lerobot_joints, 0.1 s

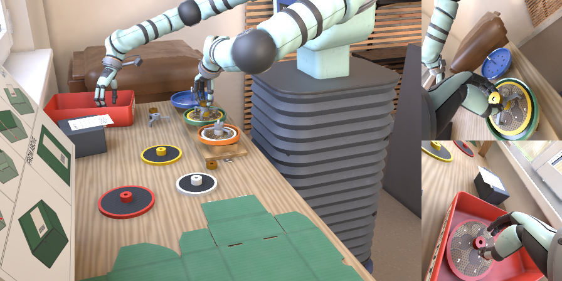R joints 57 46 -55 61 102 -51 -17, 618 -241 54, -1 0 -100, 72 69 -1, 36, tips 13 15 104, 20 64 105, 5 63 105. L joints 71 34 -85 115 61 -56 48, 340 -57 88, -1 1 -100, -29 96 1, 22, tips 12 -22 104, 20 -56 105, 5 -57 106. Torso joints 260. Base. Camera 671 1127 529, -25 -87 -42, -96 29 -2
{"right_j1.pos": 57.0, "right_j2.pos": 46.1, "right_j3.pos": -55.3, "right_j4.pos": 60.9, "right_j5.pos": 102.1, "right_j6.pos": -51.2, "right_j7.pos": -16.7, "right_grip.pos": 45, "right_thumb_x.pos": 12.9, "right_thumb_y.pos": 14.7, "right_thumb_z.pos": 104.1, "right_index_x.pos": 19.9, "right_index_y.pos": 63.8, "right_index_z.pos": 104.9, "right_middle_x.pos": 5.3, "right_middle_y.pos": 63.2, "right_middle_z.pos": 105.1, "left_j1.pos": 71.2, "left_j2.pos": 33.9, "left_j3.pos": -85.1, "left_j4.pos": 115.1, "left_j5.pos": 61.3, "left_j6.pos": -56.1, "left_j7.pos": 48.2, "left_grip.pos": 27, "left_thumb_x.pos": 12.4, "left_thumb_y.pos": -21.7, "left_thumb_z.pos": 104.5, "left_index_x.pos": 20.3, "left_index_y.pos": -55.9, "left_index_z.pos": 104.8, "left_middle_x.pos": 5.1, "left_middle_y.pos": -56.8, "left_middle_z.pos": 105.6, "t1.pos": 260.1, "forward.pos": 0.0, "left.pos": 0.0, "turn_left.pos": 0.0}

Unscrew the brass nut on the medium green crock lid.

{"right_j1.pos": 57.8, "right_j2.pos": 47.6, "right_j3.pos": -55.2, "right_j4.pos": 63.1, "right_j5.pos": 102.3, "right_j6.pos": -52.6, "right_j7.pos": -14.4, "right_grip.pos": 45, "right_thumb_x.pos": 13.0, "right_thumb_y.pos": 14.9, "right_thumb_z.pos": 104.1, "right_index_x.pos": 19.9, "right_index_y.pos": 63.4, "right_index_z.pos": 104.9, "right_middle_x.pos": 5.3, "right_middle_y.pos": 63.1, "right_middle_z.pos": 105.1, "left_j1.pos": 64.1, "left_j2.pos": 29.3, "left_j3.pos": -81.1, "left_j4.pos": 119.4, "left_j5.pos": 50.9, "left_j6.pos": -81.2, "left_j7.pos": 83.8, "left_grip.pos": 9, "left_thumb_x.pos": 14.7, "left_thumb_y.pos": -42.8, "left_thumb_z.pos": 97.1, "left_index_x.pos": 18.8, "left_index_y.pos": -46.9, "left_index_z.pos": 102.0, "left_middle_x.pos": 4.8, "left_middle_y.pos": -44.4, "left_middle_z.pos": 100.7, "t1.pos": 260.0, "forward.pos": 0.0, "left.pos": 0.0, "turn_left.pos": 0.0}
